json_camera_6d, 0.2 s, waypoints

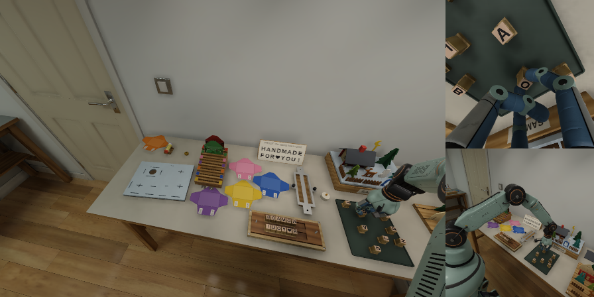R 603 274 716, 0 71 70, -18 -69 70, 27, tips 0 29 102, 16 9 147, -16 9 147. Base. Head 11 44. Camera 737, 0 -71 -70
{"arm": {"position": [0.603, 0.274, 0.716], "rotation": [-0.984, 0.125, -0.125, -0.177, -0.691, 0.701], "gripper": 0.027, "thumb": [0.000, 0.029, 0.102], "index": [0.016, 0.009, 0.147], "middle": [-0.016, 0.009, 0.147]}, "base": [0.000, 0.000, 0.000], "head": [0.191, 0.776]}

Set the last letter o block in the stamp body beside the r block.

{"arm": {"position": [0.603, 0.274, 0.716], "rotation": [-0.984, 0.125, -0.125, -0.177, -0.691, 0.701], "gripper": 0.012, "thumb": [0.000, 0.029, 0.102], "index": [0.012, 0.008, 0.147], "middle": [-0.011, 0.007, 0.146]}, "base": [0.000, 0.000, 0.000], "head": [0.191, 0.776]}
